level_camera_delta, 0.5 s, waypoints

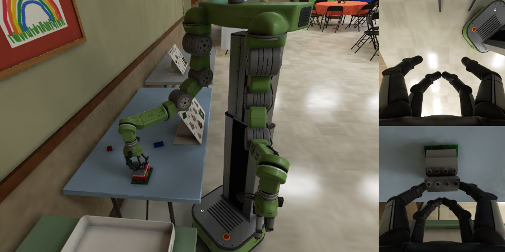R -325 812 887, 0 100 0, 99 0 -11, 57, tips 18 -35 146, 18 38 146, -18 5 147, -18 -5 146. L 205 704 460, -1 100 0, 18 0 98, 76, tips 18 46 147, 18 -46 146, -18 -8 147, -18 8 147. Base. Camera 1680, -3 54 84, 100 6 0

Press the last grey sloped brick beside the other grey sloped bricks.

R500516503500500500485t500526492i500462488m500465477r500535477 L500500500500500500500t500500500i500500501m500500500r500500500 B500500500
